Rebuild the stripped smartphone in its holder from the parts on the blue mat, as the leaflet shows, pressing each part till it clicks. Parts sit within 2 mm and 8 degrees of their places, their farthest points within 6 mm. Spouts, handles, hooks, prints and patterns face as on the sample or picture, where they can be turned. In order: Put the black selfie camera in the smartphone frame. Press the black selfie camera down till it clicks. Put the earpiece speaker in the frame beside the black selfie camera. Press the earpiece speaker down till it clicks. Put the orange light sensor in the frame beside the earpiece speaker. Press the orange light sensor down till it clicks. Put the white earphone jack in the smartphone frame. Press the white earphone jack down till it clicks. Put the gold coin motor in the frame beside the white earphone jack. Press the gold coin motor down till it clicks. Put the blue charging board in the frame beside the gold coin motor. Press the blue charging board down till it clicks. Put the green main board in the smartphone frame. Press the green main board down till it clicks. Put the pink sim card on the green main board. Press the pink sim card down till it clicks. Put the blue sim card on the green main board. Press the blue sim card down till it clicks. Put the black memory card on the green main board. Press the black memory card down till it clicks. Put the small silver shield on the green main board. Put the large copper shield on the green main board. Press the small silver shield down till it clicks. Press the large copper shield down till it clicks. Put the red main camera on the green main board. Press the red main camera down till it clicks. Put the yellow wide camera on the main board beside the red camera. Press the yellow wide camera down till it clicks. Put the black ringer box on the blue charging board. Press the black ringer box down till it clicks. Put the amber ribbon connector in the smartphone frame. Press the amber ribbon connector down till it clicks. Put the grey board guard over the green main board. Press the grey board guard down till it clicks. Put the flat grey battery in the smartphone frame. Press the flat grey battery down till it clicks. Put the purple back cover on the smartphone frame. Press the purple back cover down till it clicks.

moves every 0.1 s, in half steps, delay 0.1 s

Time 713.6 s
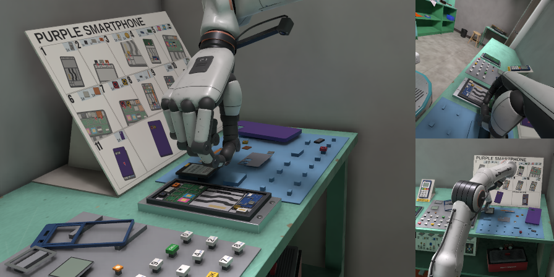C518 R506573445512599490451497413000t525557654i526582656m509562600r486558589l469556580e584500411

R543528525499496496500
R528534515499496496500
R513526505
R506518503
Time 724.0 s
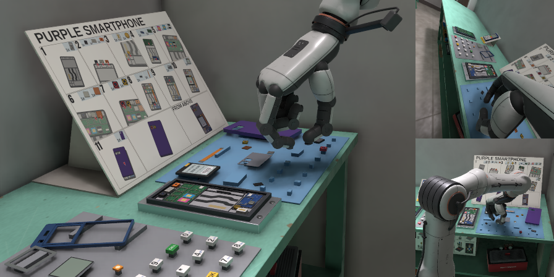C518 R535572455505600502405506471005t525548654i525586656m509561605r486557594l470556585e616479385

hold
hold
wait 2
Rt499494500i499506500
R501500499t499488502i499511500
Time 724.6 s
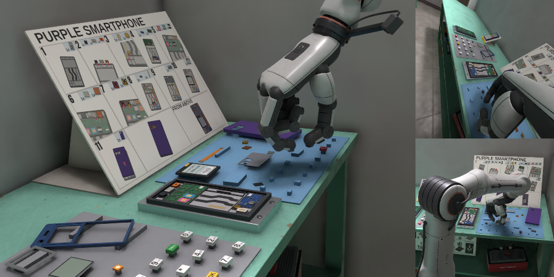C518 R536572455506600502405506470005t525547654i525586656m509561605r486557594l470556585e616479385

Rt498484503i498516502
Rt497484511i497517512
Rt497486517i498513520
Rt502483517i499516517
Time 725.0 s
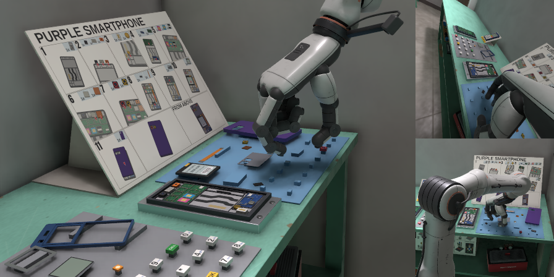C518 R536572455506600502405506470033t522529662i522606665m509561605r486557594l470556585e616479385

Rt502483511i500512508
Rt501483504i500518502
Rt499482501i500519500
Rt502481500i500520500
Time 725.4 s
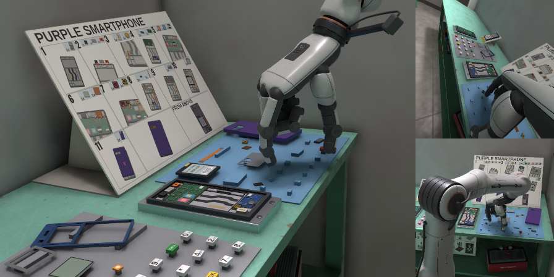C518 R536572455506600502405506470064t523508677i521626678m509561605r486557594l470556585e616479385

R500504497t500481499i500513500
R500518494t498486498i500510499
R502530493i500507499
R502528496
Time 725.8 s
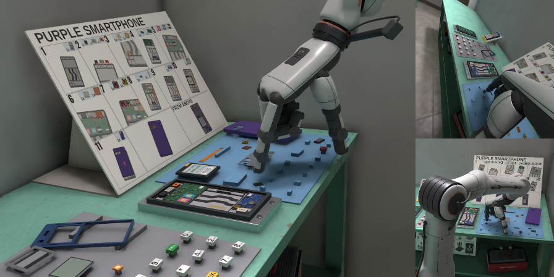C518 R535575454506600502405506470095t522486675i521644677m509561605r486557594l470556585e616479385

R501520499t500499500
R501512501
R503508500
Ri500502499
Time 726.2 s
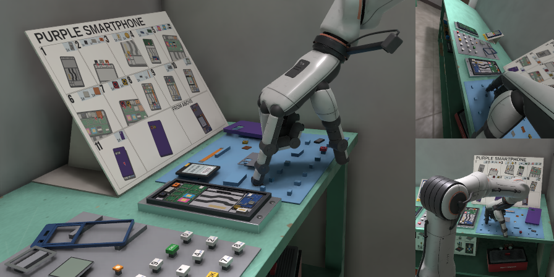C518 R536579454506600502405506470098t521484675i521647677m509561605r486557594l470556585e615479386

Ri500502499
Ri500503499
hold
hold
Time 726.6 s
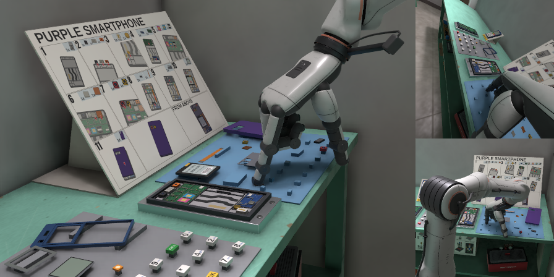C518 R536579454505600502405506470098t521484675i521647677m509561605r486557594l470556585e615479386

Ri501502499
hold
hold
R507500496i500503499
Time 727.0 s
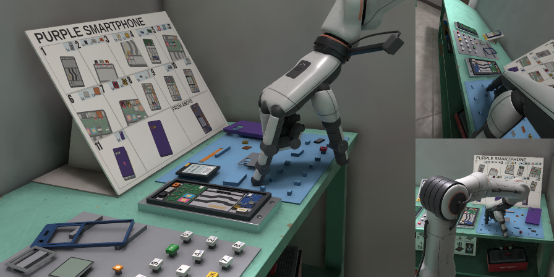C518 R536579454505600502405506470098t521484675i522646677m509561605r486557594l470556585e615479386

R516500493501502499500
R519500488501514499500i500505498
R516500479500526500500
R513500473500532500500
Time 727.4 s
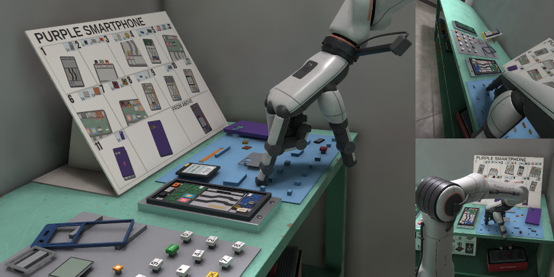C518 R538579452505600502403505478099t521484675i522648676m509561605r486557594l470556585e617478383

R511500473501534499500
R509500472500534497500
R508500473501534499500
R506500475501534499500
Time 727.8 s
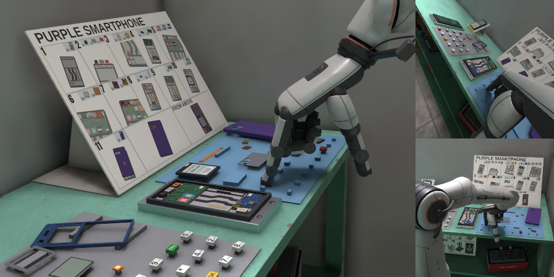C518 R541579446506600500400506503099t522484675i522647676m509561605r486557594l470556585e624477372

R505498473501534499500i500504498
R502498476501532499500
R500500480501526499500
R502496487499516499500
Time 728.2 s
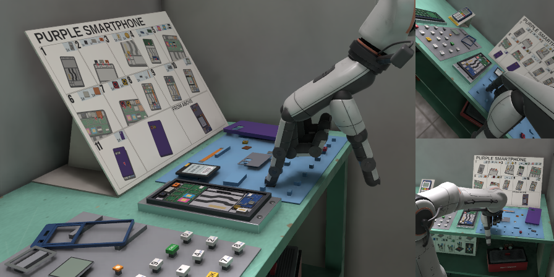C518 R541579441506600499404505529098t522484675i522646677m509561605r486557594l470556585e631477363

R502492496499504499500i500506497
R500480500
R500470500i500504499
R500472500i500503499
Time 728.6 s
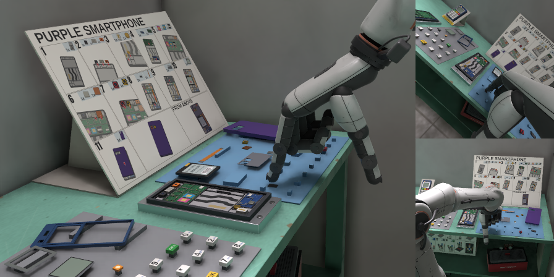C518 R541576440506600499406506533098t522484675i522646677m509561605r486557594l470556585e634478360

R500482500
hold
hold
hold
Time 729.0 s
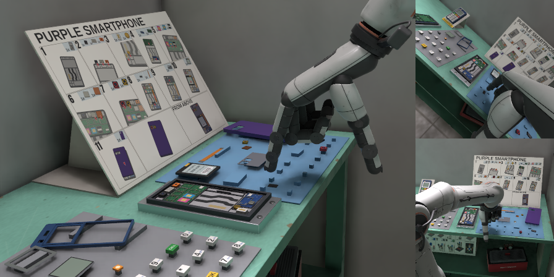C518 R541573439506600499406506533099t522484675i522649676m509561605r486557594l470556585e635478359

Rt500504501i500496501
R501498501
Ri500497501
hold
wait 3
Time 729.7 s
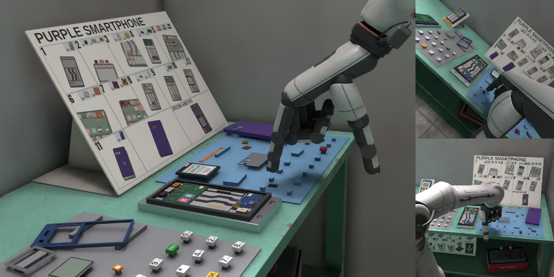C518 R541573440506600499406506533094t522488676i522645677m509561605r486557594l470556585e634478359

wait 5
R499500501t500507501i500492501
R496500504500502500500t500513501i500486501
R493498504500504503500t500513500i500487500
R491498505500504503500t500510500i500489500
R491500505500504503500t499510500i499489500
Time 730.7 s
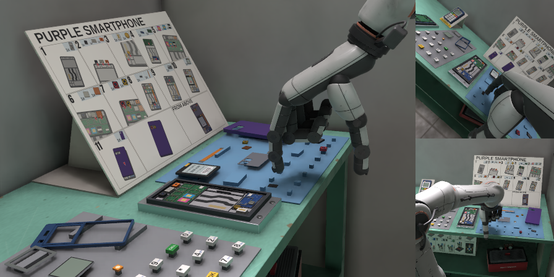C518 R540573440505600498406505534073t522502677i522630678m509561605r486557594l470556585e634478360

R490500504500504503500t499512500i499488500
R490500504498506504500t500510500i500489500
R490500507t500509500i500489495
R491500508499506501500t501508498i501488487
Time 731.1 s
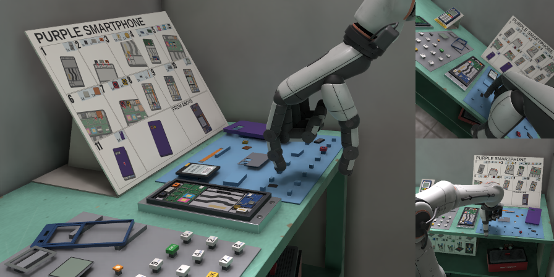C518 R537573442503600497407504538051t521515677i521614677m509561605r486557594l470556585e633477361

R491498505500506503500t500509492i502488480
R490498504498504504500t500510485i502490484
R490498504498504504500t500507486i502490491
R491500505500506503500t500503492i501490498
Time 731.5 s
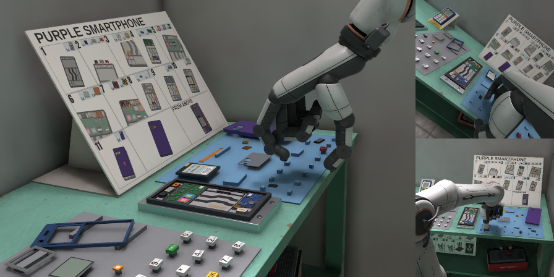C518 R535573443501600496409503541033t522527666i523600658m509561605r486557594l470556585e632477362

R491500505500506503500t501506491i501489500
R491500505499506501500t502511493i500495500
R491498505499506501500t502511495i500496500
R490500504498504504500t501508499i500498500
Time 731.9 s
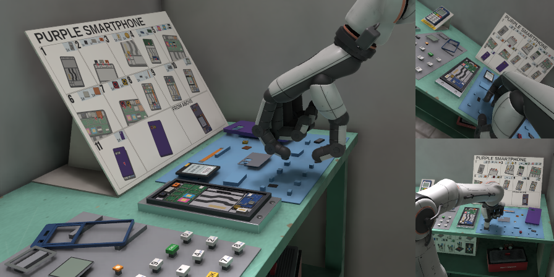C518 R533573444499600495411502545018t523536655i525590657m509561605r486557594l470556585e631477363

R490500504498504504500t501504500
R491500505500506503500
R491500505500506503500t500503499
R491500505498506504500t500504500
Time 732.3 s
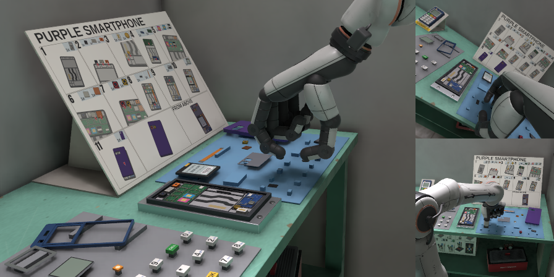C518 R531573445497600494413500548012t524542655i525588657m509561605r486557594l470556585e630477365

R491500505t500500499i500498499
R491502505499504501500t501504498i501494497m500501497r500501497l500500497
R491502505497506503500t500500499i500499499m500501500r500501500l500500499
R491502505498506504500t500502501i500501501r500500501l500500501
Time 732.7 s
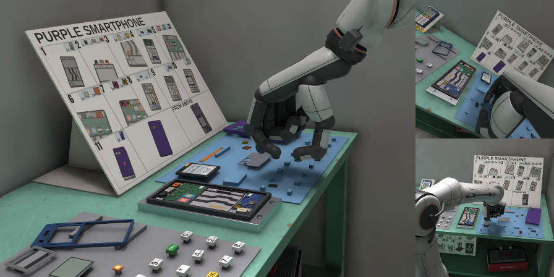C518 R528574446495600493415499552006t525546653i525585655m509562603r486557592l470556583e629477366

R491502505500506503500l500500502
R491504503500506503500
R493506504500504503500
R493508504497504503500
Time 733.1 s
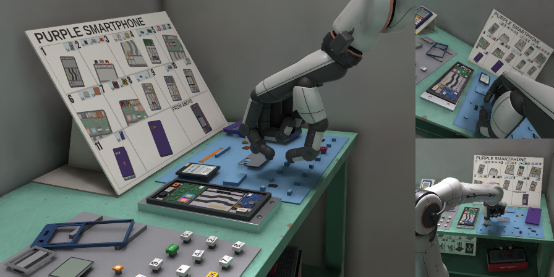C518 R526574447492599492417498555008t524546655i525587657m509562605r486557594l469556585e628477367

R493508504497504503500
R496508504500504503500
R499508501500504503500
R500508500
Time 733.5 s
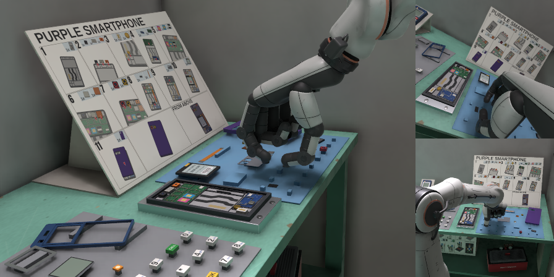C518 R525577448490599491419497558008t524546655i525587657m509562605r486557594l469556585e627477369

R500508500
R500506500
hold
hold
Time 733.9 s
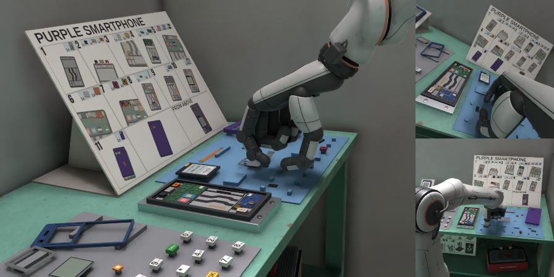C518 R524578448490599491419497558008t524546655i525587657m509562605r486557594l469556585e626477369

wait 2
R499508496
R495516491
R493524490
R496526493
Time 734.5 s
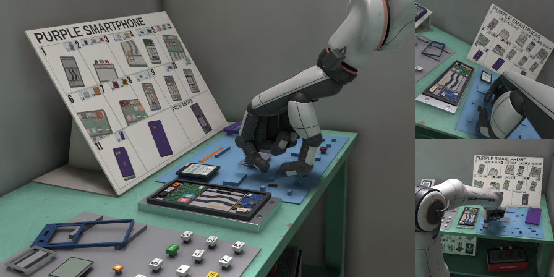C518 R524581447490599491419497558008t524546655i525587657m509562605r486557594l469556585e626477369

R499524496
R501520499
R501512501
Rt500499500
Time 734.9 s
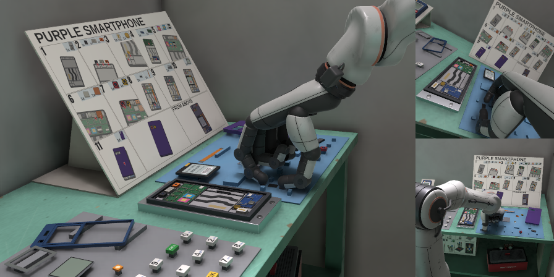C518 R523585446490599491419497558007t525546654i525587657m509562605r486557594l469556585e624477371

Ri500501500
hold
Rt500502501i500497500
R501502499t499504501i500495500
hold
Rt500503501i501495500
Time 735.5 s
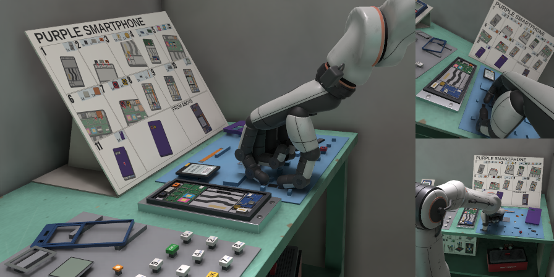C518 R523585446490599491419497558002t524549654i525583657m509562605r486557594l469556585e624477371

Rt500502500i501495500
Rt500502500i500495500
Rt500499500i500499499r500500499l501500499
Rm500500497r500500497l501500497
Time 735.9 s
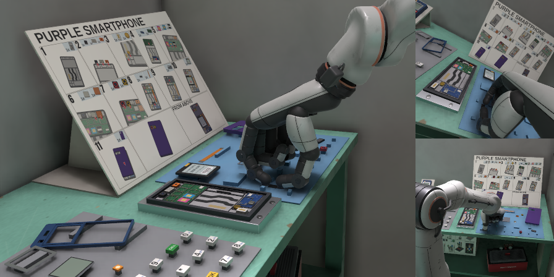C518 R523585446490599491419497558000t524550654i526581657m509562605r486557594l470556585e624477371

Rm500500496r500500496l501500496
Rt500501500i500498499m500500495r500500496l500500496
Rr500501497l500501497
hold
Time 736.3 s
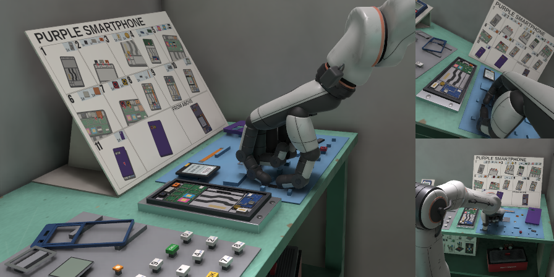C518 R523586446490599491419497558001t524550654i526581656m509562600r486557589l470556580e624477371

hold
R500498500m500500499r500501498
R500494500
R501482499
R501472499
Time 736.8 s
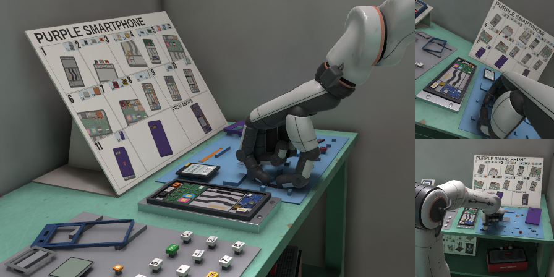C518 R523585446490599491419497558001t524549654i526580656m509562599r486558588l470557579e624477371

R501472501
R501480501
R501490501
R500496500
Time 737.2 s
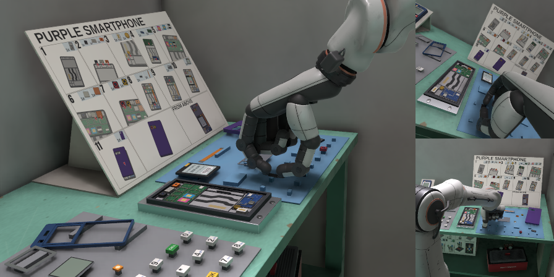C518 R523580446490599491419497558001t524549654i526580656m509562599r486558587l470557579e626477369

hold
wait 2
R500498500
Re504514496
R501498499e509526492
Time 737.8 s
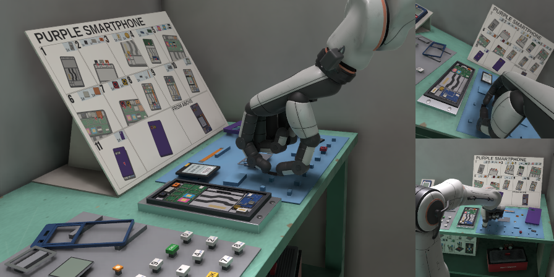C518 R523580446490599491419497558001t524549654i526580656m509562599r486558587l470557579e626478369

Re510532490
Re510532490
Re509536492
Re509538492
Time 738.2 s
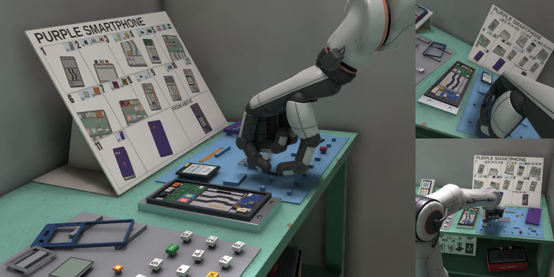C518 R523580446490599491419497558001t524549654i526580656m509562599r486558587l470557579e628483367

Re507536493
Re506530494
R500500500e503524497
Re501516499
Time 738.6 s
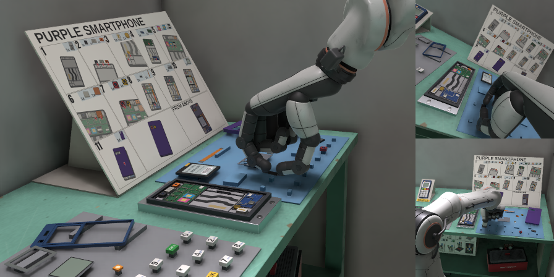C518 R523580446490599491419497558001t524549654i526580656m509562599r486558587l470557579e630491366

Rt500503499i500499500
hold
hold
hold
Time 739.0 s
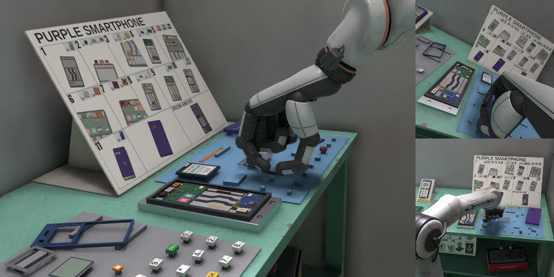C518 R523579446490599491419497558000t524550654i526581657m509562599r486558587l470557579e630493365

R500494500
R503486500500502500500
R507478502500508500500
R508476503500516500500
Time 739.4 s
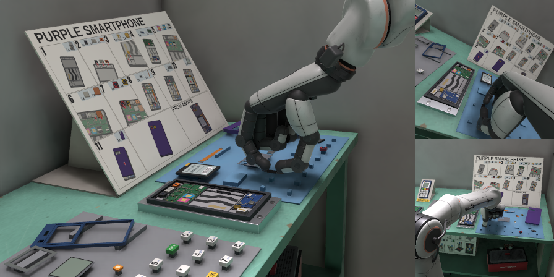C518 R523578446490599491419497559000t524550654i526581657m509562599r486558587l470557579e630493365

R510480504500526500500
R513488505501532499500
R513494505501534499500
R513496505501534501500
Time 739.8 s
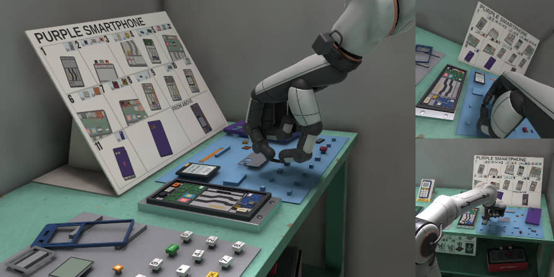C518 R526574447488599494434497575000t524550654i526581657m509562599r486558587l470557579e634493362

R513498505501536501500
R513498505501536499500
R513498505501534499500
R510498504501534499500
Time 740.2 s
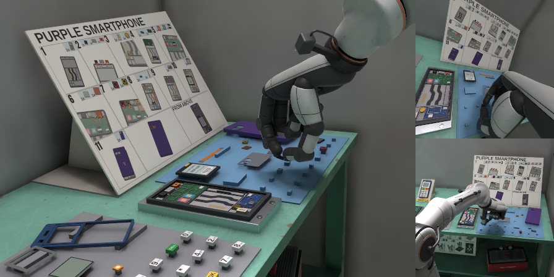C518 R528574449486599497456496590000t524550654i526581657m509562599r486558587l470557579e637494361

R510500504500534500500
R511500506500534500500
R513502505501534499500
R513500505501534499500
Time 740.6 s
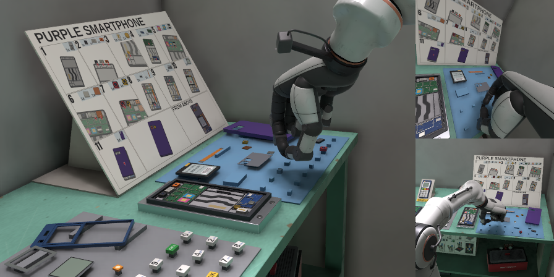C518 R531573450484599501481496598000t524550654i526581657m509562599r486558587l470557579e637494362

R511500506500536500500
R510500504500536500500
R510502504500534500500
R510504504500534500500
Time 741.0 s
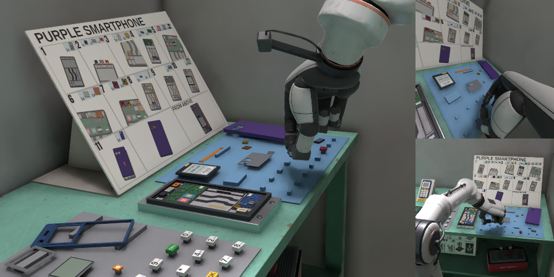C518 R533573451484599506505495600000t524550654i526581657m509562599r486558587l470557579e634493364

R511504506500536500500
R510504504500534500500
R510506504497534500500
R510506504497534500500
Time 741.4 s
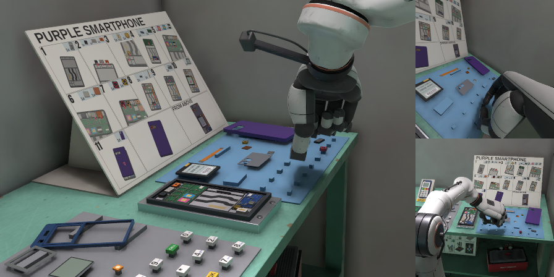C518 R535574453485598510534495594000t524550654i526581657m509562599r486558587l470557579e628493368

R508508503500534500500
R508508503500536500500
R508510503497536500500
R507512504497534500500
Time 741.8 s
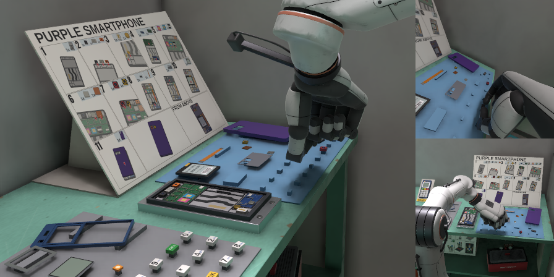C518 R537576454487598513558497581000t524550654i526581657m509562599r486558587l470557579e620493372

R506514503499534501500
R504514502499532501500
R504514502499524501500
R501514501500516500500
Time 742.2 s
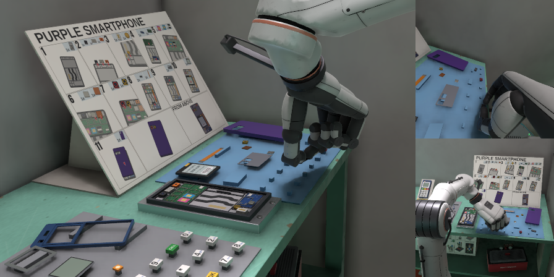C518 R538579454489598515577498564000t524550654i526581657m509562599r486558587l470557579e613494375

R501508501
hold
R503500500
R501500499
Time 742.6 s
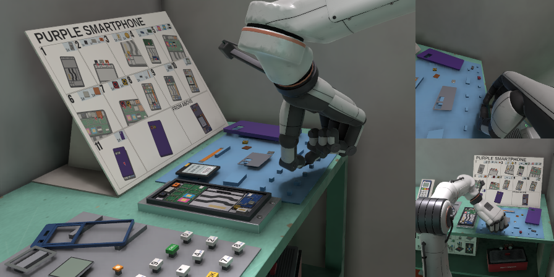C518 R538580455490598516580498560000t524550654i526581657m509562599r486558587l470557579e611494376

hold
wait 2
R504506499
R507512499
R504514499
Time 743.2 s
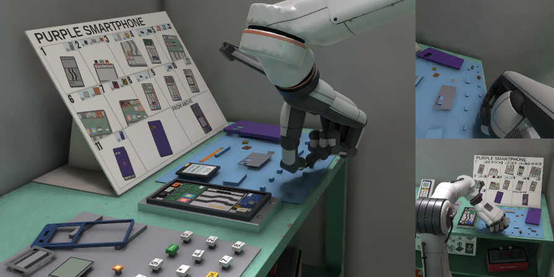C518 R539581454490598516580498560000t524550654i526581657m509562599r486558587l470557579e612494376

R501512499
hold
R501502501
hold
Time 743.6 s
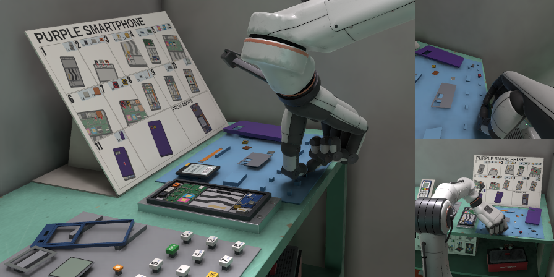C518 R539584454490598516580498560000t524550654i526581657m509562599r486558587l470557579e611494376

hold
hold
Rt500501500
Rt499500500i500499500
Rt500499500i500501500
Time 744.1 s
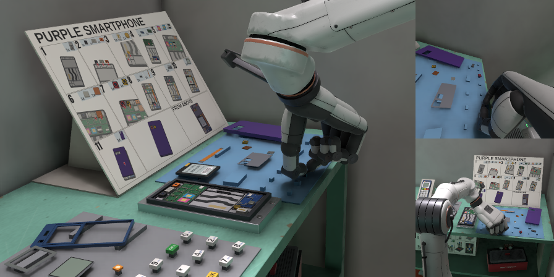C518 R539584454490598516580498560000t524550654i526581657m509562599r486558587l470557579e611494376

Rt500498500i500502500
Rt501497500i500503500
Rt500498500i499504500m500500503r500500503l500500502
R501498499t501500500
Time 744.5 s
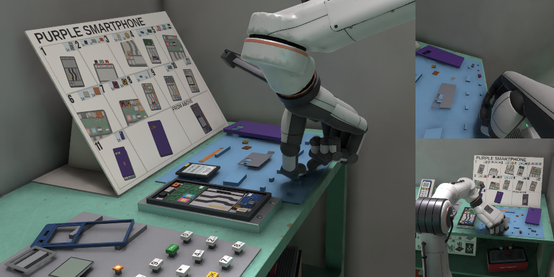C518 R539584454490598516580498561004t524547655i526584657m509562599r486558588l470557580e611494376

Rt500501500m499500503l500500502
Rm499500503r500500503l500500502
hold
Rm500500503l501500502
Rr500499502l501499501
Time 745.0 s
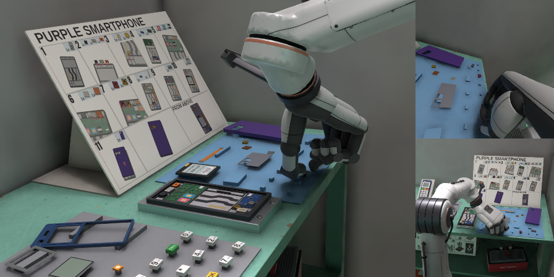C518 R539584454490598516580498561004t524548655i525586657m509562603r486558592l469557583e611494376

Rl501499501
R501496501t500499500i500500499m500500501l500499501
R501490501
R501482499503500503500
R503478497510500510500
